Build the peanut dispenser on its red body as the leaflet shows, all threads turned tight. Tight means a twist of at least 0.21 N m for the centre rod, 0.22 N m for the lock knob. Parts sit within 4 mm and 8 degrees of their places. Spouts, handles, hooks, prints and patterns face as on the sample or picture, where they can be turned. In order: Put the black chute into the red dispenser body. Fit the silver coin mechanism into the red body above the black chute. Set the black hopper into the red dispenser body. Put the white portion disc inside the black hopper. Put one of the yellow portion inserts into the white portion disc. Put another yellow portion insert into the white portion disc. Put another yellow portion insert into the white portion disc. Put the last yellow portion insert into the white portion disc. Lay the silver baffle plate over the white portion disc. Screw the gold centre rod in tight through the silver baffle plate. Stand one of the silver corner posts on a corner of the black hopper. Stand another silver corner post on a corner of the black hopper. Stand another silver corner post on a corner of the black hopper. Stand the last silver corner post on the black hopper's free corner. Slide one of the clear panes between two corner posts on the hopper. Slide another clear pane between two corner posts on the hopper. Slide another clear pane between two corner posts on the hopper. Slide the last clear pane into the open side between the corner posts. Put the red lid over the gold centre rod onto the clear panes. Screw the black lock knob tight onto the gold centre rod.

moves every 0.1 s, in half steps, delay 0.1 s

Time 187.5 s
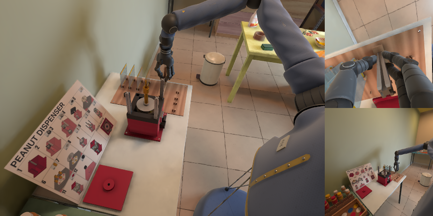C548 R517680483500600500583500444004t500486676i515517678m485508677e621559490

Rm500499499
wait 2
R500480497
R500460494
R489446479
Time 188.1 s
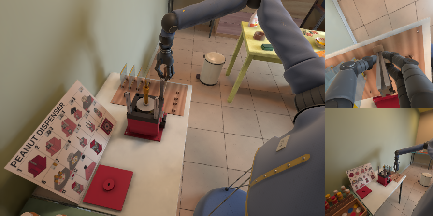C548 R517678483500600500583500444003t500486676i515517679m485507676e621559490

R478446459
R464446435t500505498i500491497m500499500e458470472
R454446420500500497500t500506498m500498500e444464463
R449446410t500507497i500490496e439468460
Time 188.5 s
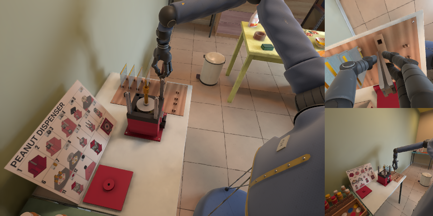C548 R511667473500600500583500444003t500486676i515516679m485507676e618553487

R451446412499500499500e440474462
R452446413497498497500e442476460
R452446413e441476457
R451448412499500499500e441476455
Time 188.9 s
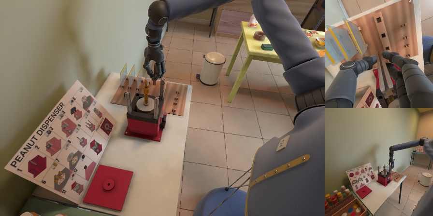C548 R500656454502600499583497444003t500486676i515516678m485507677e605545477

R449446410e441470449
R449446410499500499500e443452432
R451446412e444452428
R454448417499500499500e449468437
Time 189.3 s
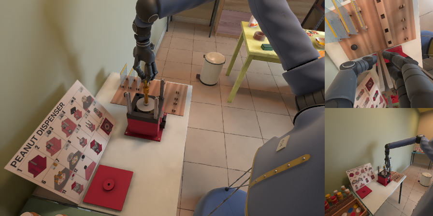C548 R489646436504600498583496444003t500486676i515516678m485507677e593537465

R458456424e454484450
R469480445499500499500e460498466
R483504465e471512487
R492518482e483518501
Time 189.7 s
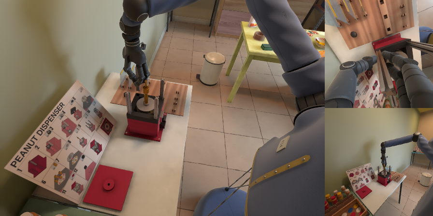C548 R481639422505600498583495444003t500486676i515516678m485507677e584531453

R498522493e490518508
R501512499e495512506
Re496506504
hold
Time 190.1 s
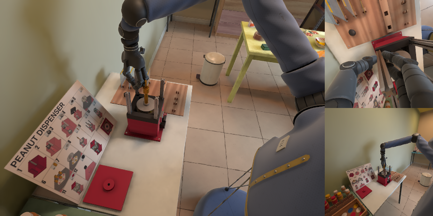C548 R480643421505600498583495444003t500486676i515516678m485507677e581533454

hold
hold
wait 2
R501500496499502499500i500489496m500499500
R500502497496506496500
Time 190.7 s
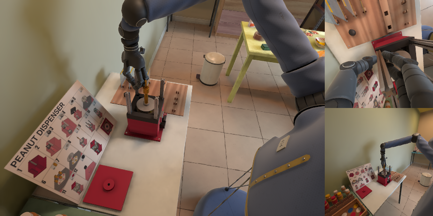C548 R480643421505600497583495444003t500486676i515516678m485507677e581534454

R501506499496508496500
R501508499
R501508499
R503496497
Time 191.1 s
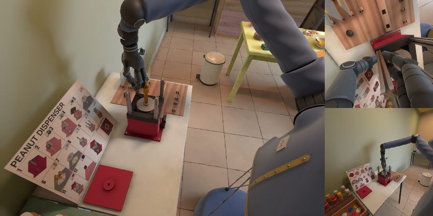C548 R480645421507600495580492441002t500486676i515516678m485507677e580535455

hold
hold
hold
hold
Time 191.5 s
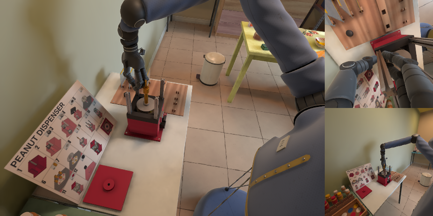C548 R480645421507600495580492441003t500486676i515516678m485507677e580535455

hold
R500492497
R500488497500500497500
hold
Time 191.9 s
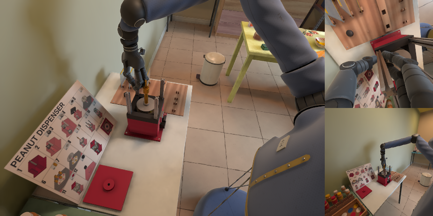C548 R480644421507600495580491441003t500486676i515516678m485507677e580535455

R500494497
hold
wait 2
R501500496
R501502496501500501500
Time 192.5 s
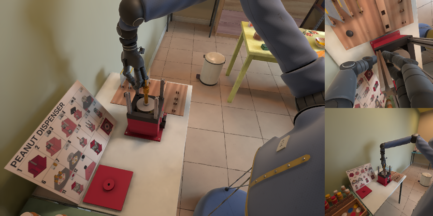C548 R480644421508600495580490441003t500486676i515516678m485507677e580535454

R500506497
R501506499t500506498i500488495
R501508499
R500506497
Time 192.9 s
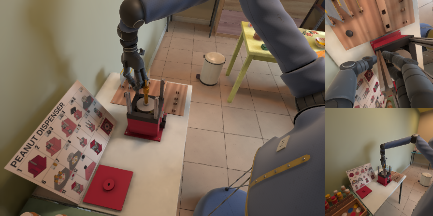C548 R480645421507600495580491441003t500486676i515516678m485507677e579536454

R501506496
R503508497
R503508497
R501508499
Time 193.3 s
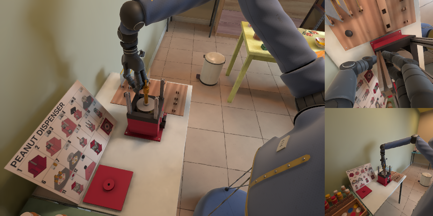C548 R480648421507600495580491441003t500486676i515516678m485507677e579537455

R500508497
R500508497
R501506496
R503504497
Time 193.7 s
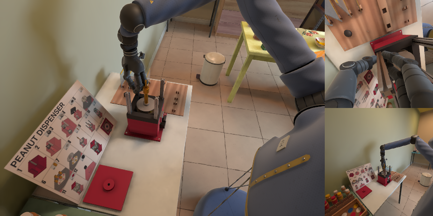C548 R480650421507600495580491441003t500486676i515516678m485507677e578538456

R501502499
R500500497
hold
hold
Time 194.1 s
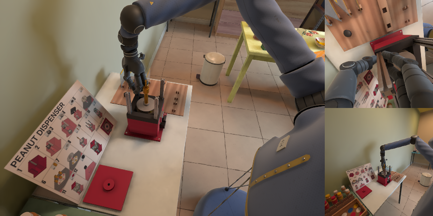C548 R480651421507600495580491441003t500486676i515516678m485507677e578539456

hold
R501498499500498500500t500503499i500494498m500501500
R501498499500496500500t500499500i500499500m500499500
R500496497t500498500i500501500m500502500
R501492496t500497500i500503500m500503500
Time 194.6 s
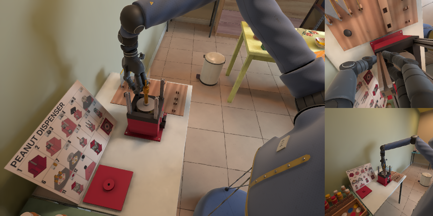C548 R480651421507600495581491442004t500485676i515517679m485507677e578539456

R503476497t500497500i500504500m500505500
R501456499t500494500i500506500m500511501
R500432497t500496500m500510501e509462476
R501416496500502500500t500497500i500501500m500508501e515436454
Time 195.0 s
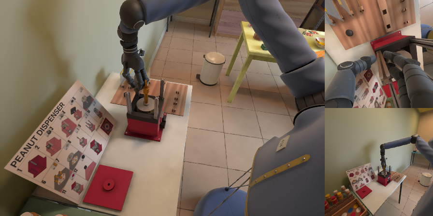C548 R480643421507600495581491442017t500479676i515522679m485516678e580534453

R501406499i500498499m500504500e518434451
R503404503m500502500e515448460
R505408521500496500500e517458469
R510416542501492501500m500501500e522454466
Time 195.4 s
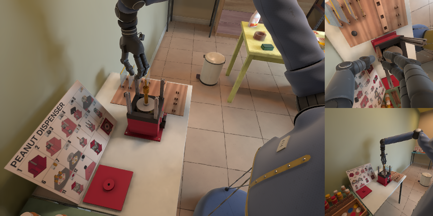C548 R481625422507600495581491442019t500478676i515521678m485520678e584523446

R516440569501486501500e527462479
R521464590501484501500e527480497
R523486602501484501500e523496513
R523500605501482501500e519504520
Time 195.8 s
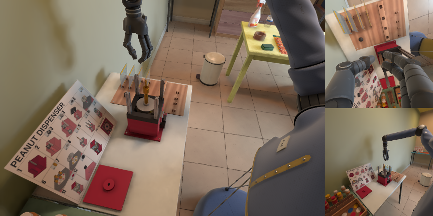C548 R484614438506600496586493450019t500478676i515521678m485520678e591515443

R522520601503482503500e515512528
R521538592503482503500
R519562577503482503500
R516580563503482503500e503552559
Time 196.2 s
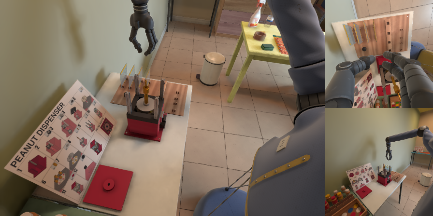C548 R488620460505600497593494463019t500478676i515520678m485520678e596517448

R512594549503482503500e497566565
R510596542503484503500e497570565
R510594539503484503500e497570560
R510588536501486501500e499578561
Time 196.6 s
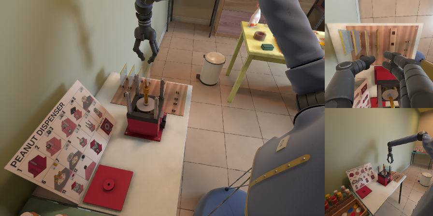C548 R491641471504600498597496475019t500478676i515520678m485520678e597528461

R507576525501490501500e495570550
R503560514501494501500e494548530
R501540501501496501500
R501526499
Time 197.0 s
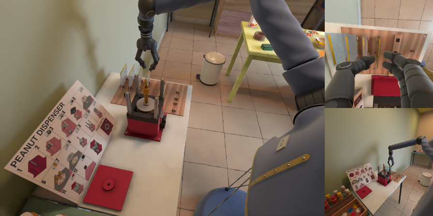C548 R492658477503600499598496482019t500478676i515520678m485520678e597542471

R500512497
hold
hold
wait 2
R500512497t500504500i500497500m500496500
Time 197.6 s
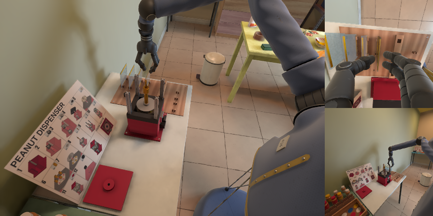C548 R492660477503600499598497482019t500478676i515520678m485520678e597543472

R500526497i500496500e491534516
R499532499t500504500m500496500e491546524
R500528500t500504500i500496500m500495500e492540520
R501514499t500504500i500496500
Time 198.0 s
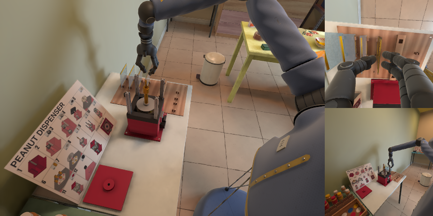C548 R492665477503600499598497482013t500482676i515517678m485517678e596548474

Rt500504500i500496500m500495500
Rt500504500i500496500m500495500
Rt500504500i500496500m500495500
Rt500504500i500496500m500495500
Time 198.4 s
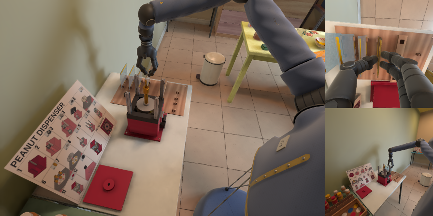C548 R492667477503600499598497482003t500486676i515513678m485512678e596550476

Rt500499500i500496500m500499500
Rt500501500i500499500m500499500
Rt500504498i500498499m500497498
Rt500508497i500497498m500495498
Rt500509496i500496498m500494497
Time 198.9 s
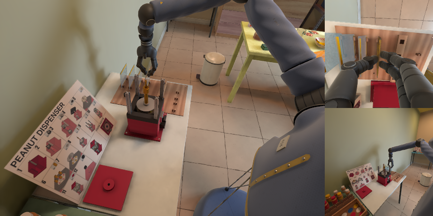C548 R492667477503600499598497482000t500488676i515511678m485510678e596550476

Rt500508497
Ri500495498
Rm500494498
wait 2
R500478497
R501458496500502500500
R502440483500512500500
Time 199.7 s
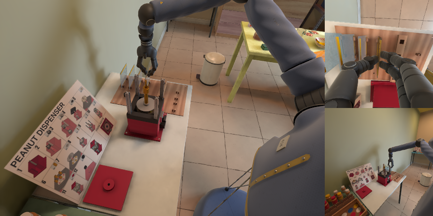C548 R491666477503600499598497482000t500489676i515511678m485510678e596549475

R506430470500524500500
R505414453500540503500
R506406440500550503500e519466488
R510406433499556501500e517446472
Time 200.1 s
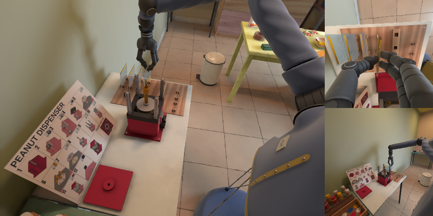C548 R492651471502600499594498465000t500489676i515511678m485510678e600544474

R508408429497556503500e515442468
R508408426497556503500e517440464
R508412426496556502500e515452468
R508414423496556502500e514452467
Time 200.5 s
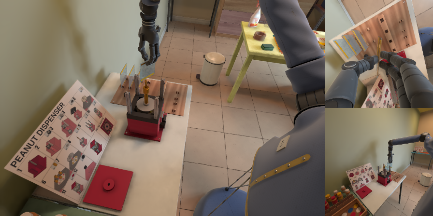C548 R494631456498600498571500430000t500489676i515511678m485510678e605531467

R510416420496558502500e515450465
R510416417494558500500e518446460
R510418417493556502500e516452458
R509416419493556502500e514460464
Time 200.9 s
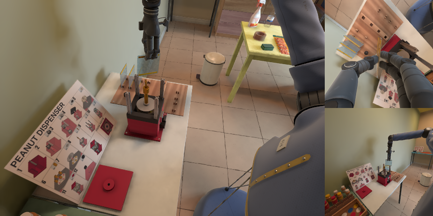C548 R495614440496600497536499407000t500489676i515511678m485510678e610519459

R508416420494556500500e515456460
R508422426494552500500e511460461
R507432430494546500500e507476474
R506466452494532500500e501498496
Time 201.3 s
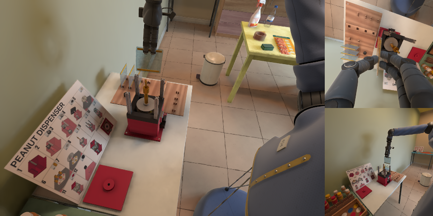C548 R497597424493600496496496400000t500489676i515511678m485510678e613509450

R503502476497516500500
R500522494
R500522497
R501512496497500500500
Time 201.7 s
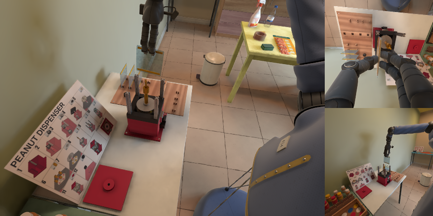C548 R497595418492600495480494402000t500489676i515511678m485510678e613509450

R503502494
R503498497500500500500
hold
hold
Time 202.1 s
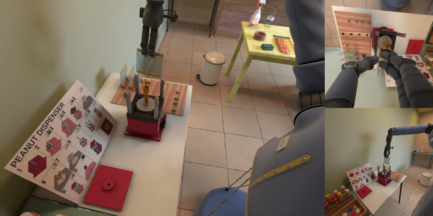C548 R498597417492599494480492402000t500489676i515511678m485510678e613510451

hold
hold
R503498497501498501500
R506502497501496501500
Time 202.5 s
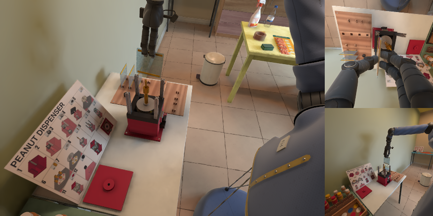C548 R498597417492600494480493402000t500489676i515511678m485510678e613510451

R506504497503496500500
R506506497
R504508496
R504508496
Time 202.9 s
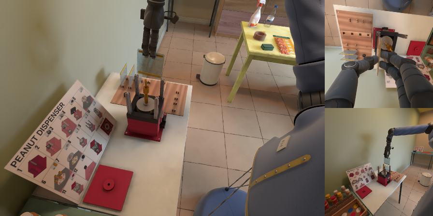C548 R498598417492600495482494402000t500489676i515511678m485510678e614510452

R504506496
R503506497
R500506497
R497506497500500497500
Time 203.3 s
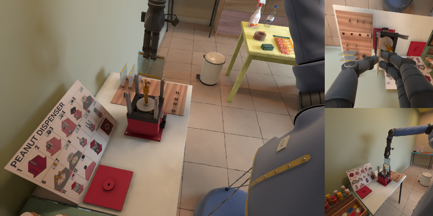C548 R499601417492600495482494402000t500489676i515511678m485510678e613511453

R494506497
R494502497500500497500
R500498497
hold
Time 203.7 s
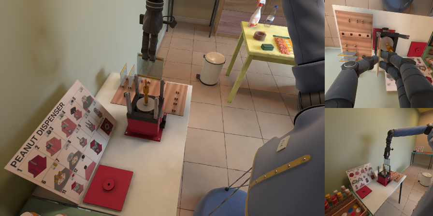C548 R498602417494600495482494402000t500489676i515511678m485510678e611512452

hold
R497514497500500497500
R491532498498500493500e470510497
R490552499498500493500e468520506
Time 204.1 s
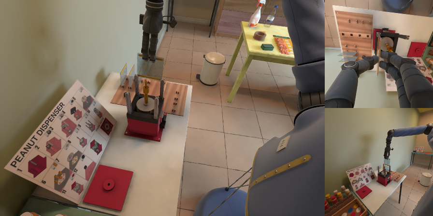C548 R498603417495600495482494402000t500489676i515511678m485510678e610512452

R496564499e475530518
R501572499e480538528
R503572497e482538529
R500564497
